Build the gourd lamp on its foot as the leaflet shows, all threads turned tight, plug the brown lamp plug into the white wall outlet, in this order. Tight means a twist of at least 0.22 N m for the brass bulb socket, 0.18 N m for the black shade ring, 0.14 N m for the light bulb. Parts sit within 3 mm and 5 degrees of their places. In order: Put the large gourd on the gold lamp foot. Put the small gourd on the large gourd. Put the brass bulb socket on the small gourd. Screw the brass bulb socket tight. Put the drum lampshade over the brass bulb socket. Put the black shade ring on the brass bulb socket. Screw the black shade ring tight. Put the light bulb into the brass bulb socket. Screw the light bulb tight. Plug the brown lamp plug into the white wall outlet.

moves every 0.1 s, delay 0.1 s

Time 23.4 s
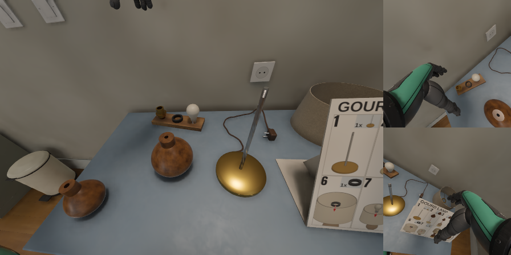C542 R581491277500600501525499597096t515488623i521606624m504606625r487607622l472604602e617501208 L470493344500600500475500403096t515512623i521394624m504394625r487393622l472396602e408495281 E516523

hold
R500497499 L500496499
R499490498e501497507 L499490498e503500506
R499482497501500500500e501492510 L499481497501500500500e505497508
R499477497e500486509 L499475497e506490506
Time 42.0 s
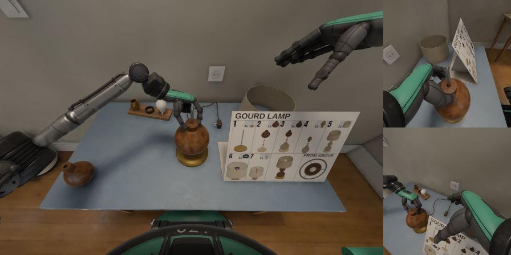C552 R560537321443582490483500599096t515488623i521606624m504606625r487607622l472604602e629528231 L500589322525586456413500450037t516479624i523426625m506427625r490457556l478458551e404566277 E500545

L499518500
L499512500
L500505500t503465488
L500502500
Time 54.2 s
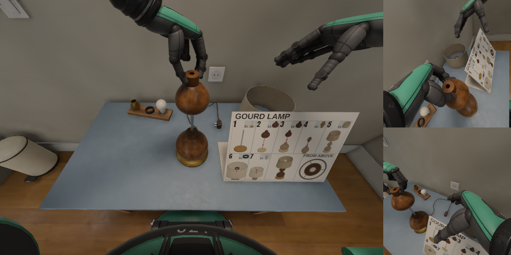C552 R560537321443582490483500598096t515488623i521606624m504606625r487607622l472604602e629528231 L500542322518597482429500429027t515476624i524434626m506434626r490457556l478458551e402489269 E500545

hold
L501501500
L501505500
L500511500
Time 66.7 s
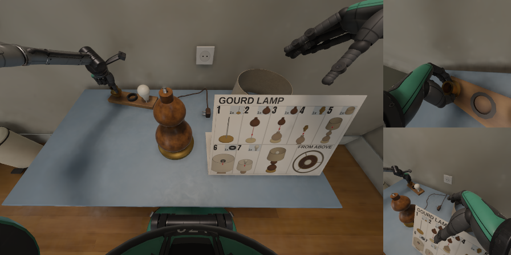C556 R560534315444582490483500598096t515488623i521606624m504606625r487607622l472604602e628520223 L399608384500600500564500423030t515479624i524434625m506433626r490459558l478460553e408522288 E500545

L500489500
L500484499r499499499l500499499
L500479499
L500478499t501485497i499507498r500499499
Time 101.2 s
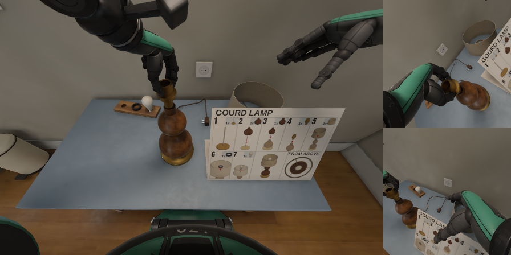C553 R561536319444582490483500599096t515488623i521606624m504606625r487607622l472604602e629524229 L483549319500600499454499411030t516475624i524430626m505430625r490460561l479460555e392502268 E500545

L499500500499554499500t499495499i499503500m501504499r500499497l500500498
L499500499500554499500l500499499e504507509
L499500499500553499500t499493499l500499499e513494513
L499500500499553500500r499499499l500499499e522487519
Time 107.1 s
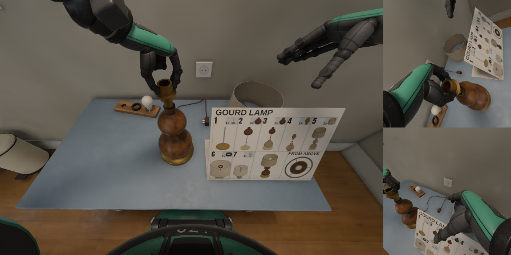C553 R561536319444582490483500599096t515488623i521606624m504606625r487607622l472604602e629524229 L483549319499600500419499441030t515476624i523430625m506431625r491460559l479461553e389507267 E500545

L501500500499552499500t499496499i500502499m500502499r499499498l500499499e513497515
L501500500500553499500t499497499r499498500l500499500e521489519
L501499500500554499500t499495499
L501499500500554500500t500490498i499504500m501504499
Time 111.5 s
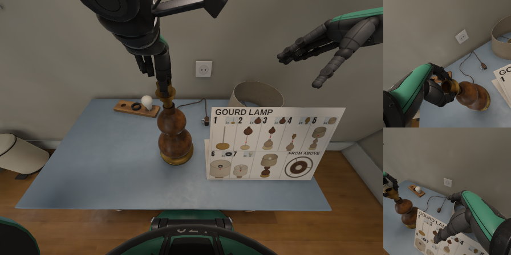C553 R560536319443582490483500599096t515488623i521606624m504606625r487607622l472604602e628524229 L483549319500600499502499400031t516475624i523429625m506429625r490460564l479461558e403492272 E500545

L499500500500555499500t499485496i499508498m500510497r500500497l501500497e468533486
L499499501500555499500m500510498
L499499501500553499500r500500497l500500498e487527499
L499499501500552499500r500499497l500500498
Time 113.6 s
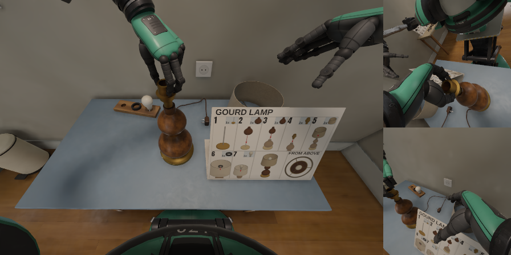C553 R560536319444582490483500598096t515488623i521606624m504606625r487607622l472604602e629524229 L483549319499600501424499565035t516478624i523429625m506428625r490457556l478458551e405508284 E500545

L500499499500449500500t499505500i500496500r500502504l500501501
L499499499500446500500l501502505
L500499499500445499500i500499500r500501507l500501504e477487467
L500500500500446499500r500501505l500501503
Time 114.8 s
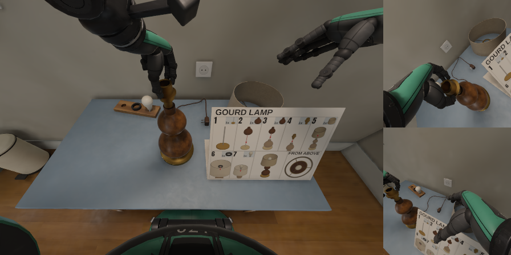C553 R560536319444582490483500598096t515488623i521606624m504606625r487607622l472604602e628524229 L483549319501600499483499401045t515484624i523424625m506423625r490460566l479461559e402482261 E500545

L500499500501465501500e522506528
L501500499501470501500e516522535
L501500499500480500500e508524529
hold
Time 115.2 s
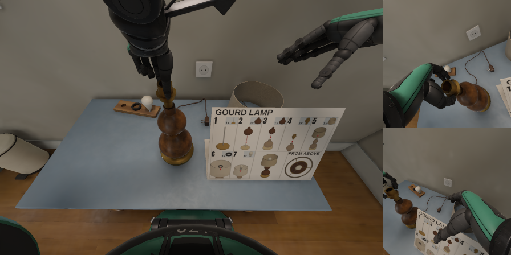C553 R560536319444582490483500599096t515488623i521606624m504606625r487607622l472604602e629524229 L483549319500600501536500407045t515484624i523424625m506423625r490460566l478461559e410486273 E500545

hold
L499499499500500501500
hold
Lt500498500i500501500m500502500
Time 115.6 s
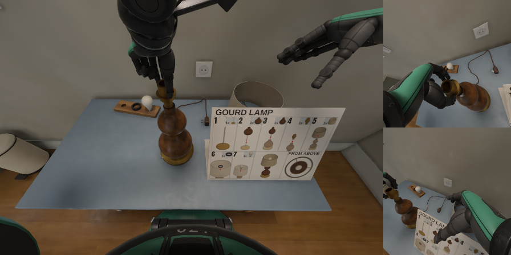C553 R560536319444582490483500599096t515488623i521606624m504606625r487607622l472604602e629524229 L483549319501600500543500410045t515484624i523424625m506423625r490460566l478461559e411489276 E500545

Lt500495500i500504500m500505500
L501500500500501500500
Lt500495500i500504500m500505500
L500500500500501500500t500496500i500504500
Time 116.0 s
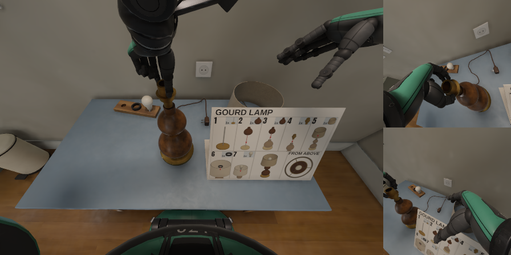C553 R560536319444582490483500599096t515488623i521606624m504606625r487607622l472604602e629524228 L483549319500600500542500409038t515480624i523427625m506427625r490460566l478461559e411489276 E500545

L500500500500502500500t500499500i500499501m500501500
L500500499500505500500t500495499i500501500m500503499r500500499l500499499
L500500499500521500500t500493498i500502499r500500497l501500497
L500500500500540500500t500495499i500502499l501499497e463522488
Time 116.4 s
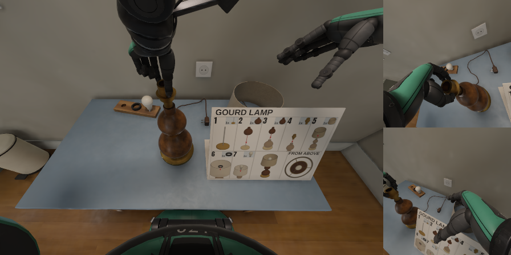C553 R560536319444582490483500599096t515488623i521606624m504606625r487607622l472604602e629524229 L483549319500600500539500408034t515477624i523428625m506428625r490460566l478461559e410489276 E500545

L499500499500552499500t500493499i500503500m500506499r500500497
L498500499499554499500t499492499i500504500r500500497l501499498
L499500500500555499500t499490498m500507498l500500498e467533484
L500500500500555499500t498489498i499505499m500508498r500500497l500500498
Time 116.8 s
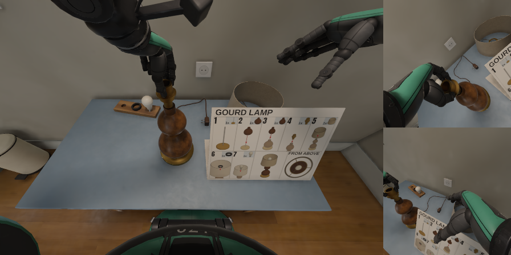C553 R560536319444582490483500599096t515488623i521606624m504606625r487607622l472604602e629524229 L483549319500600499475499403031t517475624i524430625m506429625r490460562l479460556e395499270 E500545

L499500500500553499500t499489497l500500498
L499500501500552499500t499488497i499505499m500509498r500499497l500499498e494522504
L499500501499552499500t499489498m500508498l500499498e504512511
L499500501499553499500t498490498i500504499m500507498r500499498e512498514
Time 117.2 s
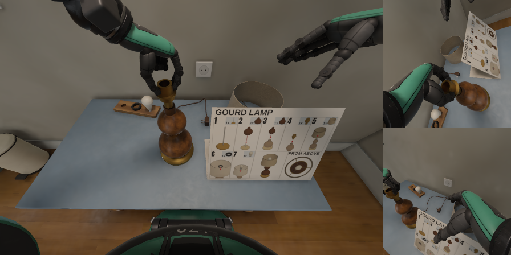C553 R560536319444582490483500599096t515488623i521606624m504606625r487607622l472604602e629524229 L483549319499600500415499447030t516476624i523431625m506430625r490460559l479460553e388510268 E500545

L500500501500553499500t498491498i500503499m500506498r500499498l500499499e519488517
L500499501500553499500t498492498m500505498l500499499
L500499501499554500500t498493499i500501500r499499499
L501500502499554500500t497492498i500502500
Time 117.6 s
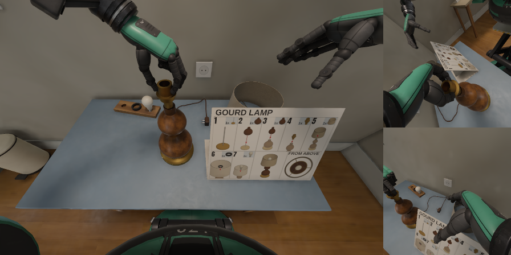C553 R560536319444582490483500599096t515488623i521606624m504606625r487607622l472604602e629524229 L483549319500600501402500520031t517476624i524431625m506430625r490458557l478458551e395508275 E500545

L501499501499540499500t498491498m500506498r500499500
L501499501499519500500t497491498
L501499500
hold
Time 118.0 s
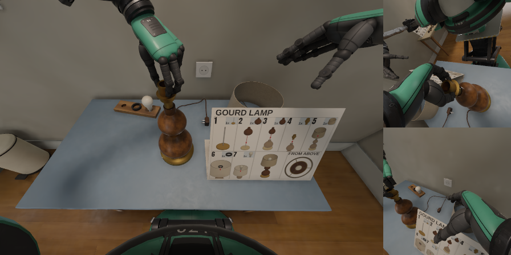C553 R560536319444582490483500599096t515488623i521606624m504606625r487607622l472604602e629524228 L482549319500600500427500568031t517476624i524430625m506430625r490457556l478458551e405510284 E500545

Lt497493499m500505499
Lt499497500i500501500m500502500
L501499500500499500500t501500500i500499500m500499500
L501500500500497500500t500501500
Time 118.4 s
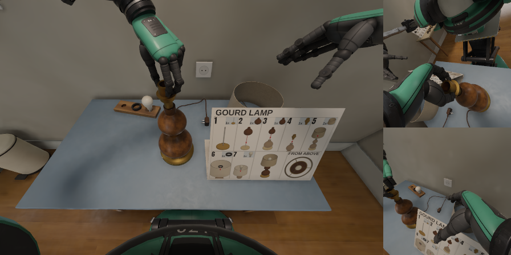C553 R560536319444582490483500599096t515488623i521606624m504606625r487607622l472604602e629524229 L482549319500600500427500568032t517477625i524431625m506430626r490457556l478458551e406510285 E500545

L501500500500495500500t500501500i500498500m500498500
L501500500500482500500t499502500i500497500m500497500
L501500500500465500500t499503500i500495500m500496500
L500499500500454500500t498505500i500495500m500495500r500501502l500502504
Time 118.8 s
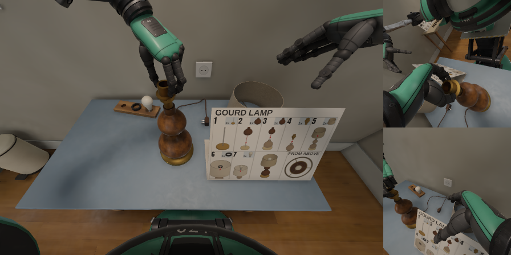C553 R560536319443582490483500598096t515488623i521606624m504606625r487607622l472604602e628524228 L483549319500600500415500553037t517480625i524428625m506427626r490457556l478458551e403509283 E500545

L500499499500450500500i500496500r500502507l500501503
L500500500501450500500t499502500r500502506l501502506e475491469
L500500500501450500500r500501503l500500503
L500500500501450500500r500500502l500500503
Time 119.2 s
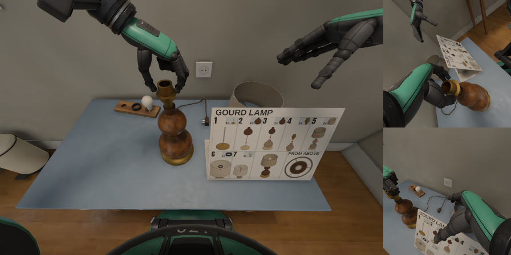C553 R560536319444582490483500598096t515488623i521606624m504606625r487607622l472604602e629524229 L483549319499600500401499486046t516484625i524423625m506423626r490459562l478460556e393505271 E500545

L500499500501450500500r500500502l500500502
L500499499501450500500e506470482
L500499499501450500500r500500502
L500500500501450500500l501500501
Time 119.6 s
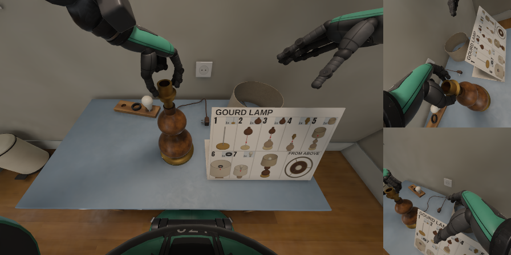C553 R560536319444582490483500598096t515488623i521606624m504606625r487607622l472604602e629524229 L483549319500600499434500425046t516484625i524423625m506423626r490460564l478460558e391495262 E500545

L500500500501450501500e531468503
L500500500501450501500l500501501e531485519
L501500500501450501500e530500533
L500499501501464501500e523505529
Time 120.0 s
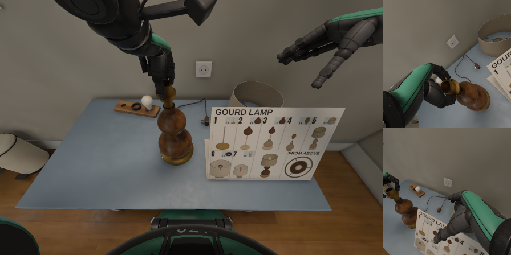C553 R560536319444582490483500599096t515488623i521606624m504606625r487607622l472604602e628524229 L483549319500600500499500400046t516484625i524423625m506423626r490460566l479461559e402484263 E500545

L500499501500483501500
hold
hold
hold
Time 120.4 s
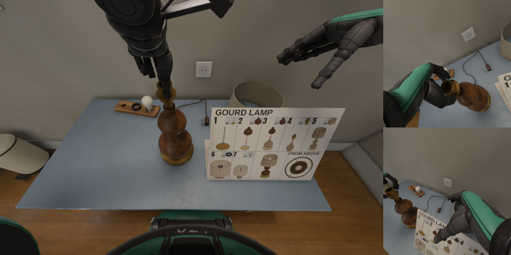C553 R560536319444582490483500598096t515488623i521606624m504606625r487607622l472604602e629524229 L483549319500600500523500403046t516484625i524423625m506423626r490460566l478461560e408485270 E500545

hold
L500501500
L500501500
hold
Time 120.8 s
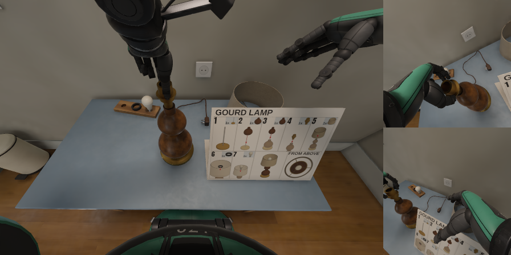C553 R560536319444582490483500599096t515488623i521606624m504606625r487607622l472604602e629524228 L483549319500600500523500403046t516484625i524423625m506423626r490460566l478461560e408485270 E500545

hold
Lt499495500i500504500m500505500
Lt499494500i500505500m500506500
L500500500500501500500t500494500i500505500m500506500
Lt500499500i500502500m500501500
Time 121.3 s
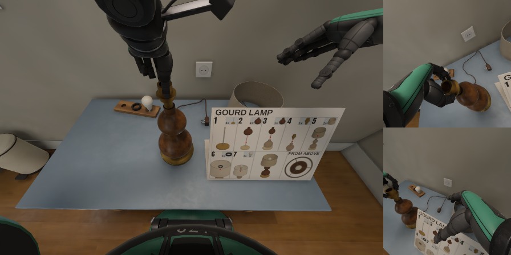C553 R560536319444582490483500599096t515488623i521606624m504606625r487607622l472604602e629524229 L483550319500600500523500403037t515479625i524427625m506428626r490460566l478461560e408485271 E500545

L500499500500502500500t500495499i499502500m500502499l501500499
L500499500500506500500t501488497i499504499m500505498r500500497l501499498
L500500500500524499500t501482495i499507498m500508497l501500497
L500500500500543499500t501484496r500500497l501500497e461529489
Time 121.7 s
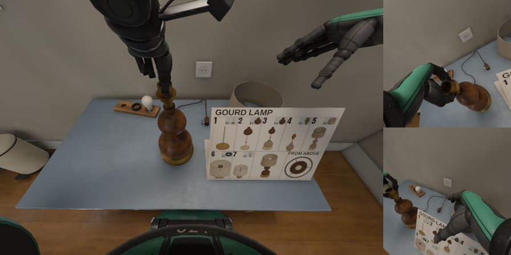C553 R560536319444582490483500599096t515488623i521606624m504606625r487607622l472604602e628524229 L483550319499600500515500401032t515477624i523430625m506429625r490459564l479461558e407486270 E500545

L499500500500553499500t501483496i500507499m500509498r500500497l501500498
L499500500500555500500l500500498
L500499500500554500500r500500497l500500498
L500500500499552499500t499485497i499506499m500507498l500500498e485529501
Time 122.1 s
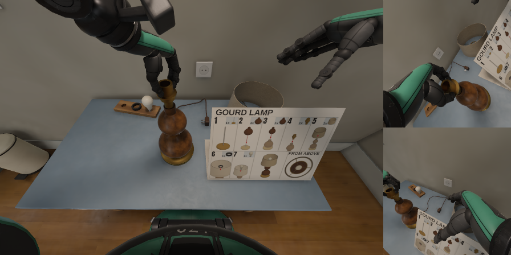C553 R561536319444582490483500599096t515488623i521606624m504606625r487607622l472604602e629524229 L483550319499600500444500417030t516476624i524430625m506430625r491460561l479461555e393498265 E500545

L500500500499552499500t499487497i499505499m500506498r500500497l500499498
L500500500499552499500t499490498i499503500m500505499l500499498
L500500499499554499500t498492498i499502499m500504499r499499498e512506519
L500500500499554499500t498493498m500503499l500499499
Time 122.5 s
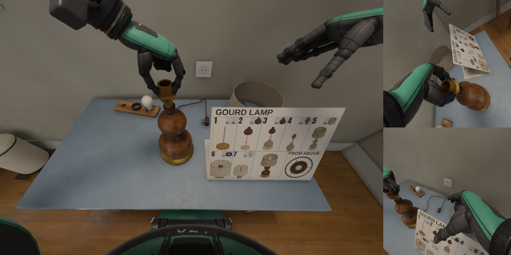C553 R560536319444582490483500599096t515488623i521606624m504606625r487607622l472604602e629524229 L483549319499600500403499477031t516476624i524430625m506430625r491460558l479460552e389508268 E500545

L500499500500540499500t498494499i500502500r499499499
L501499499499519499500t498492499i500503500m500504499r500498499
L500499499499505500500t499487497i499505499m500506498l500499500
hold
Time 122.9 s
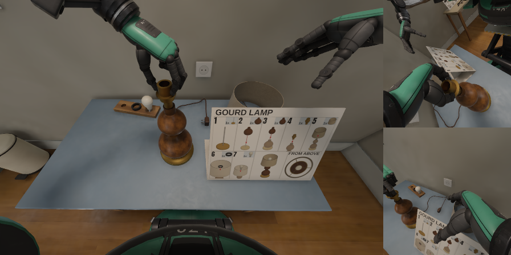C553 R560536319444582490483500599096t515488623i521606624m504606625r487607622l472604602e629524228 L483550319501600500402501522031t515477624i524430625m506430625r490458557l478459552e395509275 E500545

Lt499489498l500500499
Lt500495500i500502500m500503500l500501500e501496499
Lt500501500i501500500m500499500
L501499499500498501500t500501500i500499500e500491496
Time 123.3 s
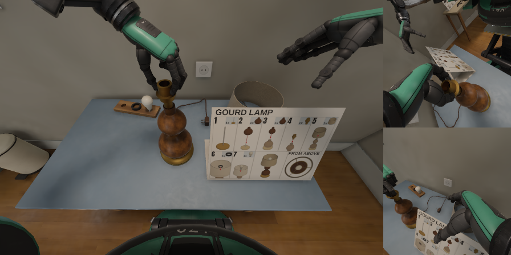C553 R560536319444582490483500599096t515488623i521606624m504606625r487607622l472604602e629524228 L482549319500600500403501522032t515477625i524430625m506430625r490457556l478459551e395508275 E500545

L500500499500494500500t500502500i500498500m500498500e499490494
L500500500500480500500t500502500i500497500m500498500
L500500500500461501500t500503500i500496500m500496500e485492478
L500499500501450501500t500505500i500495500m500495500r500502503l501501503
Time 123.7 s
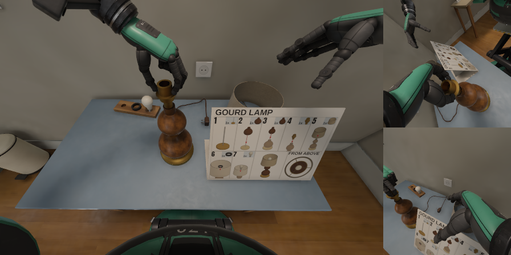C553 R560536319444582490483500598096t515488623i521606624m504606625r487607622l472604602e628524229 L483550319500600499400500502037t515480625i524427625m506428625r490457556l478459552e394505272 E500545

L500499499501449500500t500504500r500501503
L500499500501450500500r500502506l501502503e500474478
L500499500501450500500r500501505l500501505
L501499500501449500500r500500504
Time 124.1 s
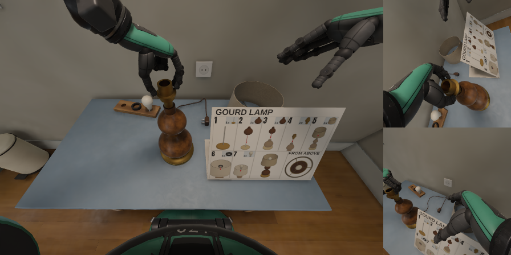C553 R560536319444582490483500598096t515488623i521606624m504606625r487607622l472604602e629524229 L483549319500600499424499435045t515484625i524423625m506423625r490459561l479461555e391497262 E500545

L501499500501448501500r500500502e529460494
L500499500500448501500r500500502e532473509
L500499500501446501500l501500501e531489525
L500500501501452501500e529500532
